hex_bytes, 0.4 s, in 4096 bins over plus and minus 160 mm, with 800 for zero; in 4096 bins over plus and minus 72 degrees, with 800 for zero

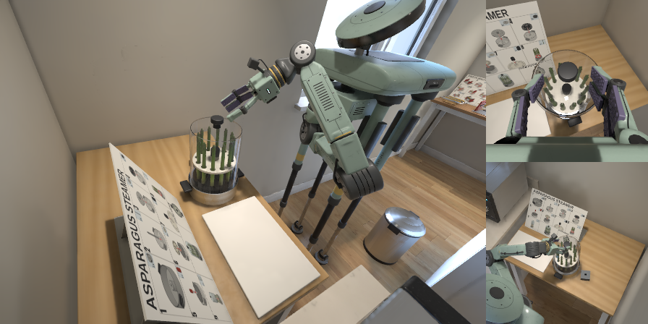R -5 266 619, -75 65 -14, -19 -1 98, 73. Base. Camera 1423, 7 59 81, 99 -12 0

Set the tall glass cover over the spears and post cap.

89B802454800800800557800800800
